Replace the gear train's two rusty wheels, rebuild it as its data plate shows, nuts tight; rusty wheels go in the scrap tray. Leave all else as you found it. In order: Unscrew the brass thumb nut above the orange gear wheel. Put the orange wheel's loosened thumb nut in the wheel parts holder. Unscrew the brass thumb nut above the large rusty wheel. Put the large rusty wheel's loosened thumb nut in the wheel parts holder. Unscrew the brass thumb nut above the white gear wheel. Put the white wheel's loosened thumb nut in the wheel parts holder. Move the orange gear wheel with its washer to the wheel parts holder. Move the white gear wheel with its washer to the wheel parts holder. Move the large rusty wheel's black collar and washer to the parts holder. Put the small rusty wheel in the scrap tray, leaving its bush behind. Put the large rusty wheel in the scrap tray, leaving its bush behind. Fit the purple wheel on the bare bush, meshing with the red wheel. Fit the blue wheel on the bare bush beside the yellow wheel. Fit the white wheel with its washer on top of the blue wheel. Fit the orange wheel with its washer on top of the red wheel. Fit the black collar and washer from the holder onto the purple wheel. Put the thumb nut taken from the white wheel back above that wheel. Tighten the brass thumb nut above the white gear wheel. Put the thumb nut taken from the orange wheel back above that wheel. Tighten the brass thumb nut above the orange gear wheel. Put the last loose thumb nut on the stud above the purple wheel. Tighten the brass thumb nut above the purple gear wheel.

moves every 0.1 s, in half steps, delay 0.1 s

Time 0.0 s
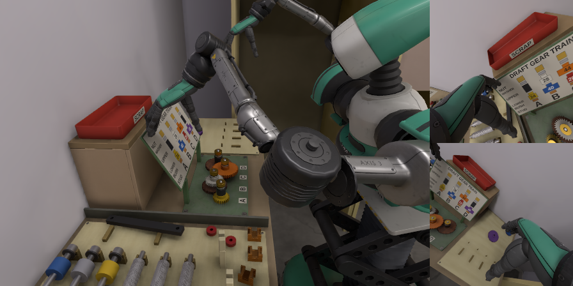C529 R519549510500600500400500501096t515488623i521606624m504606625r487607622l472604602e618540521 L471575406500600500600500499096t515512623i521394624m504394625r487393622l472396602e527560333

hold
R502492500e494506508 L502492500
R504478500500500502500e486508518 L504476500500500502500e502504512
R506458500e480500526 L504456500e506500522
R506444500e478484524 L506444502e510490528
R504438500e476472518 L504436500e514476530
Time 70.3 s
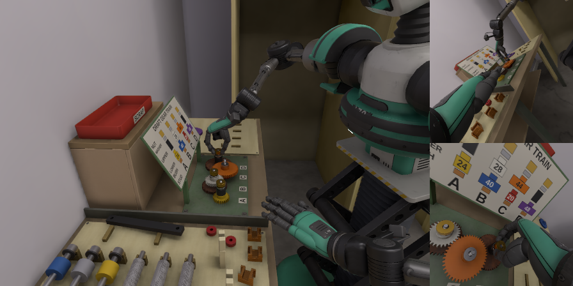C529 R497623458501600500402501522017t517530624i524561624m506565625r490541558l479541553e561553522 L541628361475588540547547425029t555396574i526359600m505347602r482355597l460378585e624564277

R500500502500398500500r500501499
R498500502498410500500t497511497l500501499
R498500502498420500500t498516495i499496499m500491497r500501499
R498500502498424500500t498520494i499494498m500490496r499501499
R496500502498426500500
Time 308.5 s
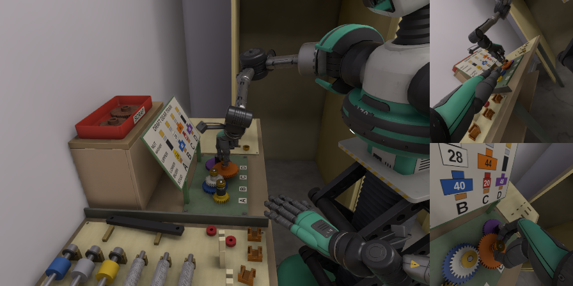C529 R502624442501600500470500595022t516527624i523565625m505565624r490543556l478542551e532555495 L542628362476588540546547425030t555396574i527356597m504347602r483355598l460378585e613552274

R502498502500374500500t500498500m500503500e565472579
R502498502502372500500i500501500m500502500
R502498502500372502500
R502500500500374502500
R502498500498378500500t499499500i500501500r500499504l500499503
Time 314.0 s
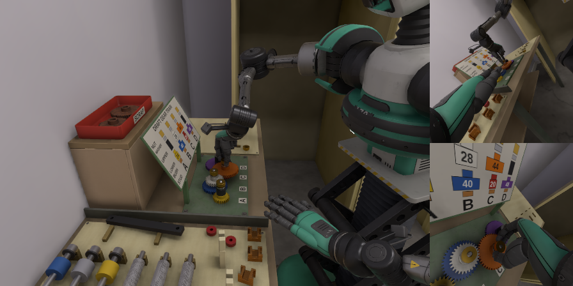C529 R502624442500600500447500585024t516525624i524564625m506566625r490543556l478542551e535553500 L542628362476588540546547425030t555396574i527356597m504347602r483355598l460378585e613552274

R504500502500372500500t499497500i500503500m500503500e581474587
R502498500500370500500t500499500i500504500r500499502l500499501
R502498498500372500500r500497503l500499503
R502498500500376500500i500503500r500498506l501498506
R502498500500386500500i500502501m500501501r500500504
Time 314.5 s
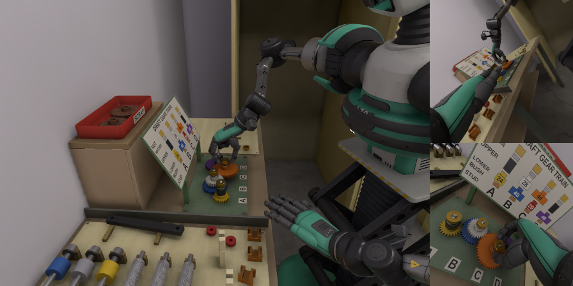C529 R503624443501600501400501493030t515524624i524569625m506569625r490541559l478540554e558549520 L542628362476588540546547425030t555396574i527356597m504347602r483355598l460378585e613552274

R500498500500400502500r500500503l500499502
R500498500498412502500r500500502l500500502
R500498500498418500500r500500502
R498496500498420500500r500500502
R498496500498420500500r500500502l500500502
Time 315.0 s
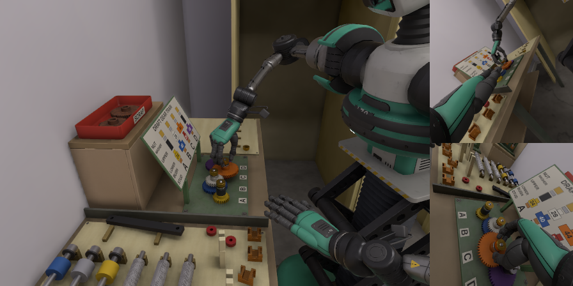C529 R503624443501600501428501430031t515524624i524570626m506570626r490541563l478539557e567548524 L542628362476588540546547425030t555396574i527356597m504347602r483355598l460378585e613552274

R498498500498420500500r500500502
R498498500498416500500
R500498500498410500500r500499501l501500501e448492477
R500496500498402500500
R500496500500390500500
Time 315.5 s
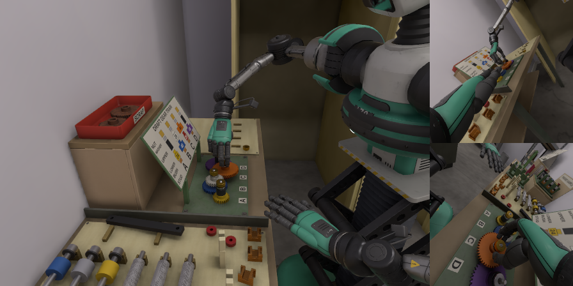C529 R503624443500600500492500400031t515524624i524570626m506570626r490540566l479539559e560547522 L542628362476588540546547425030t555396574i527356597m504347602r483355598l460378585e613552274

R500500500500378500500
R500500500500372500500e407500427
R500500500502372500500t500503500i500496500m500496500
R500498500502372500500t500504500i500494500m500494500
R500500500502382500500t499504500e435498423
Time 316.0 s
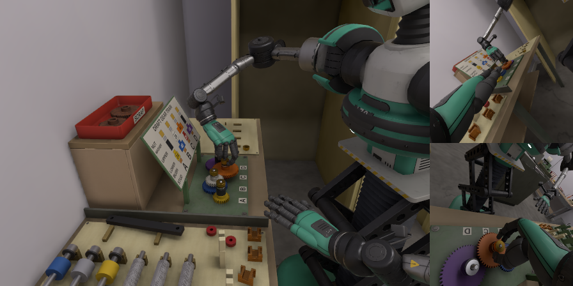C529 R503623443499600499582500442028t516525624i524568626m506568626r490540566l479539560e541547507 L542628362476588540546547425030t555396574i527356597m504347602r483355598l460378585e613552274

R500500500502424500500t499504500
R500500500504468500500t500509498i499496499m500496498l500500499
Rt502522493i498489496m499490495r500500497l500500498
Rt503531488i498484494m499486493l500500497
Rt503525491i498487496m500489495r500500497
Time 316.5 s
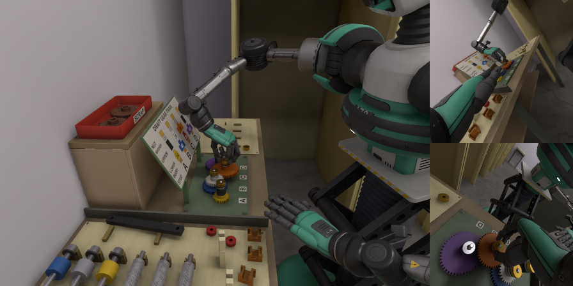C529 R502623443500600500599500484019t515529624i523563625m506563625r490540564l479539558e532547497 L542628362476588540546547425030t555396574i527356597m504347602r483355598l460378585e613552274

R502498502500530500500i498487496m500489496r500500497l501500498
R502498502500578500500t503523492i498488496r500500497l501501498
R502500502498614500500t503519494i498490497m500491497r500500497l501501498e561502573
R502500502498628500500t503516496i499492498m500493498r500500497l500500498
R502500500500630500500t503512497i499494498m500494498l500500498
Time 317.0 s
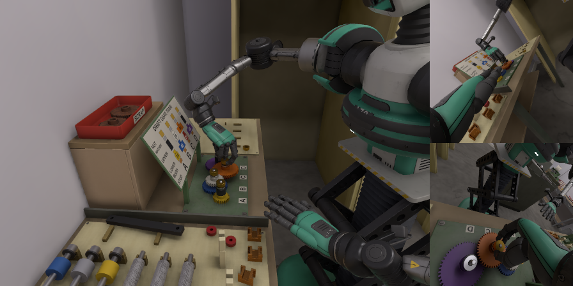C529 R502624443500600500576500435019t514529624i524563625m506563625r490540560l479540555e538547505 L542628362476588540546547425030t555396574i527356597m504347602r483355598l460378585e613552274

R502500500500630500500t503509498i499495499m500495499r500501497l500500498
R502502500500622500500t503507498i499496499m500496499l500501498
R502502502498610502500t502505499i499497499m500497499
R502502502498600502500t502503499i499497499m500498499r499502500l500501500
R502502502500592500500t502504499i499496499m500497499r499501501l500500501
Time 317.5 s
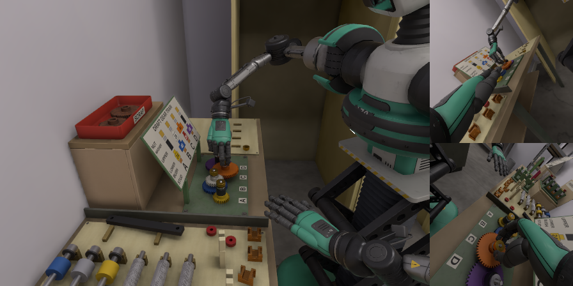C529 R502623443500600501485501401020t515528624i524564625m506564626r490541557l479541552e558548520 L542628362476588540546547425030t555396574i527356597m504347602r483355598l460378585e613552274

R502502500500584500500t502507498i499494498m500495498
R502502500500580500500t503512497i499491498m500492497r500501500
R502502500500580502500t503517495i498489497m500491496r500501499l500500499
R502502500500582502500t504519494m499490496
R502502500500582502500i498489496r500501498l500501498
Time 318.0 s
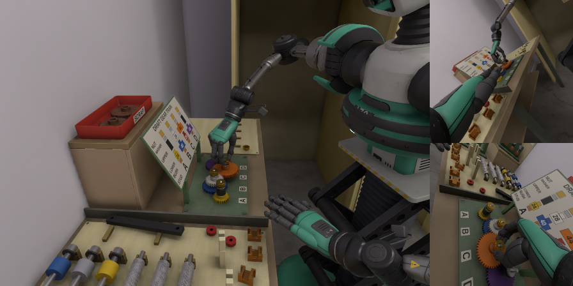C529 R503623443501600501424501435019t515529624i524564625m506564625r490542557l478541552e567548524 L542628362476588540546547425030t555396574i527356597m504347602r483355598l460378585e613552274

R500502500500590502500t503516496
R500502502500606502500m500491497e434506469
R498502500498622502500t502516495i498489497
R498502500500628502500t502515495i498490497m501493497
R498502500500630500500t501514496i498491498m500494498e385512412
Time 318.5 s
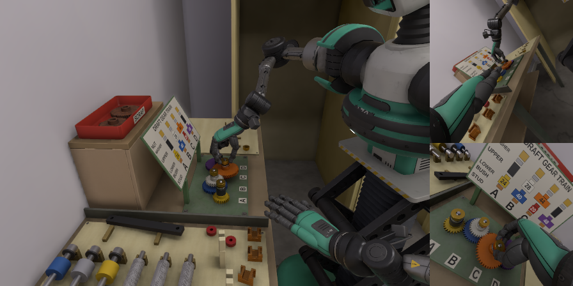C529 R503624443500600499404500526019t516529624i524563625m506562625r490543556l478542551e550551515 L542628362476588540546547425030t555396574i527356597m504347602r483355598l460378585e613552274

R498502500500630500500t502513497i498492498m500495499
R498500500502630500500e417516411
R498502500502630500500i499493498m500496499
R498502500502606500500t501508498i500496499m500498499
R498502500500560500500t500501500i500499500m500500499
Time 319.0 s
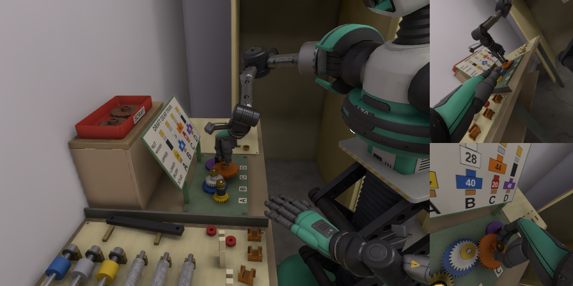C529 R502624443500600500469500595019t515528624i524563625m506562625r490543556l478542551e534554498 L542628362476588540546547425030t555396574i527356597m504347602r483355598l460378585e613552274

R498502500500498500500t501499500i500501500m500501500e498496498
R500502500500436500500t501498500i500502500m500501500e514476526
R500500500502394500500t501498500i500503500m500502500
R502498500502376500500t500498500i500503500m500502500
R502498500500372500500t500497500i500504500m500503500
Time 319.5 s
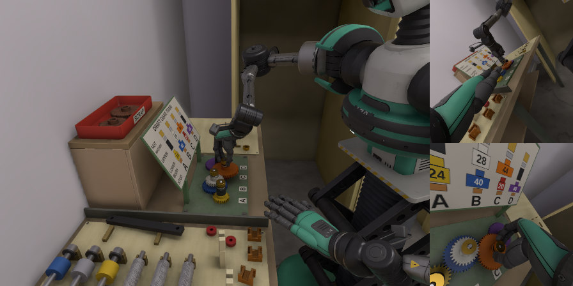C529 R502624443500600500439500580025t515525624i524565626m506565625r490543556l478542551e534553500 L542628362476588540546547425030t555396574i527356597m504347602r483355598l460378585e613552274

R504498500500372500500
R502498500500374500500t500499500i500503500m500503500r500498502l501499502
R502498500500378500500t500501500r500499504l500499503
R502498502500384502500t500501500m500502500r500497505l501498506
R502498502498398500500r500499506l500499504
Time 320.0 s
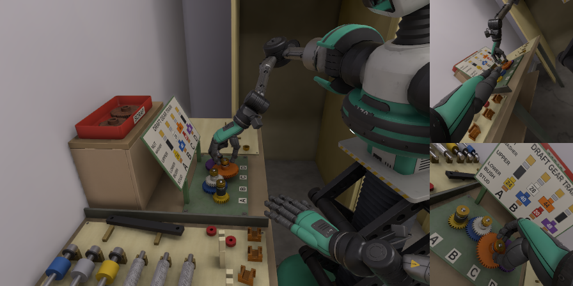C529 R503624443501600501401501485031t515523624i524570625m506569625r490542559l478541553e557549520 L542628362476588540546547425030t555396574i527356597m504347602r483355598l460378585e613552274

R500498502498412500500m501501500r500500504l500500503
R498498500498420500500r500501504l500500502
R498500500498422500500r500500502
R498500500498422500500r500500502
R498498500498420500500l501500501
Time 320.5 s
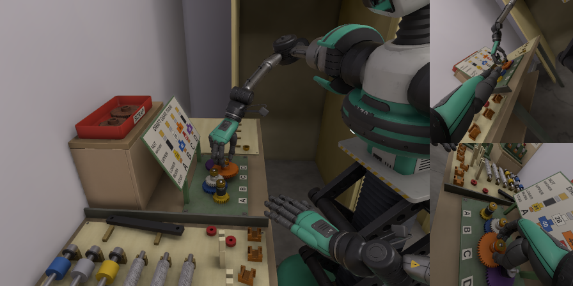C529 R503624443500600501437501422031t515524624i524570626m507570625r490541565l478540558e567548524 L542628362476588540546547425030t555396574i527356597m504347602r483355598l460378585e613552274

R498498500500416500500r500500501e462490487
R500498500500410500500
R500496500500404500500l500499501
R502498500498390498500
R500498500500378498500
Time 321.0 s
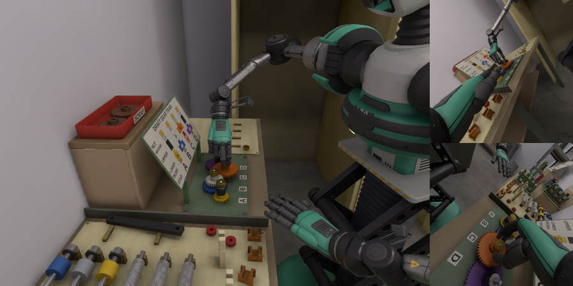C529 R503624443500600501507501400031t515524624i524570626m507570625r490541566l479539559e557547520 L542628362476588540546547425030t555396574i527356597m504347602r483355598l460378585e613552274

R500498500500372500500e405500427
R500500500500372500500t500503500i500497500m500497500
R500500500502372500500t500505500i500494500m500495500
R500500500502378500500t500505500m500495500e435496423
R500498500502420500500t500501500i500499500m500499500
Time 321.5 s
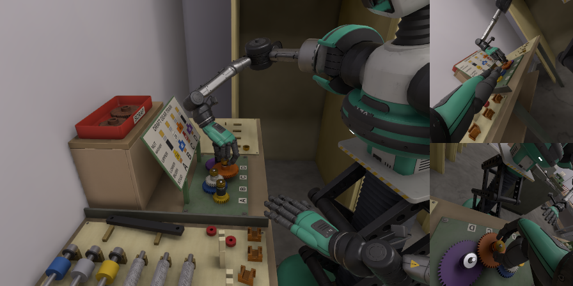C529 R503624443500600499591500459024t515527624i524566626m507567625r490541566l478539559e537548504 L542628362476588540546547425030t555396574i527356597m504347602r483355598l460378585e613552274

R500500502504466500500t501512497i499495498m499495498r500500499l501500499
Rt502525491i498489496m499489495r500500497l501500497
R502500502502498500500t502527490i498488496m499488495
Rt503529489i498488496m500488495r500500497
Rt503529488i498488496m500487494r500500497l501501497
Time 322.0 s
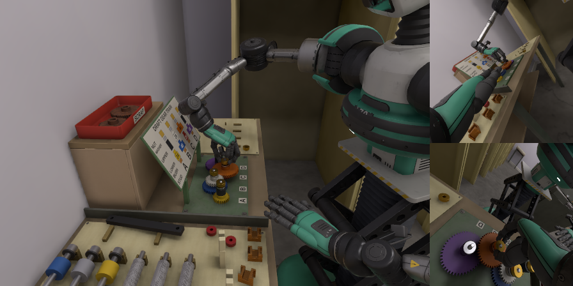C529 R502624443500600500599500484018t516530624i523562624m506564624r490541563l479539557e532547497 L542628362476588540546547425030t555396574i527356597m504347602r483355598l460378585e613552274

R504500500500526500500t502527489i498489496m500488495
R504500500500574500500t502524491i499490497m499490496r500500497
R504500500500612500500t501521492i499491497m499491496r500500497l500500498e557502569
R504500500500628500500t501519494i499493498m499492497l500500498
R504500500500630500500t501517494i499494498m500493497r500501497
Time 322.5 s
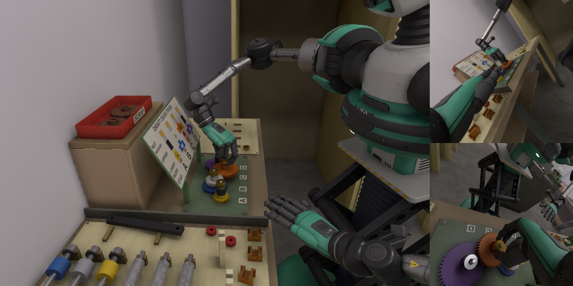C529 R502624443500600501578500437018t515530624i524562624m506564624r490540559l479540553e538547504 L542628362476588540546547425030t555396574i527356597m504347602r483355598l460378585e613552274

R502500498498630500500t501516495l500501499
R502500498498624500500t502515495i499495498l500501499e591494563
R502500498498612502500t502517495i499494498r499501499
R500500500500600502500t502519494i498493498m500491497l500501499
R500502500500592500500t503523492i498490497m500489496r499501499
